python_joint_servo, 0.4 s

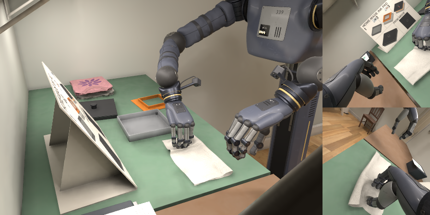R joints 65 13 -83 69 88 -48 -35, 558 71 16, 1 3 -100, 16 99 3, 31, tips 15 7 125, 21 53 126, 4 54 125, -13 53 122, -28 60 110. L joints 55 71 -62 104 65 -41 17, 575 328 132, 16 -6 -98, -93 34 -17, 35, tips 15 -22 124, 21 -72 126, 4 -72 125, -13 -73 122, -28 -74 109. Torso joints 672. Camera 1016 710 483, -46 -79 -40, -86 51 -2
right.servo_j([1.137, 0.231, -1.452, 1.196, 1.536, -0.839, -0.604])
right.gripper.move(0.031)
right.move_thumb(0.015, 0.007, 0.125)
right.move_index(0.021, 0.053, 0.126)
right.move_middle(0.004, 0.054, 0.125)
right.move_ring(-0.013, 0.053, 0.122)
right.move_little(-0.028, 0.060, 0.110)
left.servo_j([0.954, 1.236, -1.090, 1.820, 1.141, -0.716, 0.298])
left.gripper.move(0.035)
left.move_thumb(0.015, -0.022, 0.124)
left.move_index(0.021, -0.072, 0.126)
left.move_middle(0.004, -0.072, 0.125)
left.move_ring(-0.013, -0.073, 0.122)
left.move_little(-0.028, -0.074, 0.109)
torso.move(0.672)

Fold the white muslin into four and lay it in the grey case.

right.servo_j([1.121, 0.218, -1.441, 1.175, 1.545, -0.820, -0.627])
right.gripper.move(0.014)
right.move_thumb(0.015, 0.018, 0.124)
right.move_index(0.021, 0.046, 0.124)
right.move_middle(0.004, 0.048, 0.125)
right.move_ring(-0.013, 0.047, 0.121)
right.move_little(-0.028, 0.050, 0.109)
left.servo_j([0.955, 1.234, -1.090, 1.814, 1.145, -0.716, 0.293])
left.move_index(0.021, -0.072, 0.125)
left.move_little(-0.028, -0.075, 0.109)
